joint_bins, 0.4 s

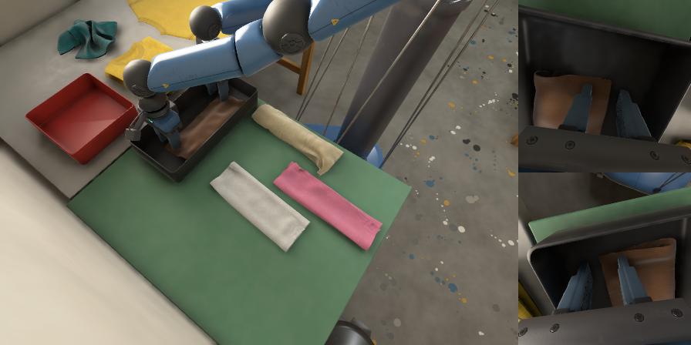R joints -12 2 100 3 -102 -14, 439 -126 824, -1 4 -100, -46 89 4, 37. L joints -24 48 26 -1 -75 -128, 621 -22 822, 0 1 -100, 47 -88 -1, 36. Torso joints 715. Base. Camera 602 495 1503, -21 -42 -88, -91 42 1

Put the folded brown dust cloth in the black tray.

128 128 125 128 131 128 101 128 137 105 128 142 128 96 128 128 128 128
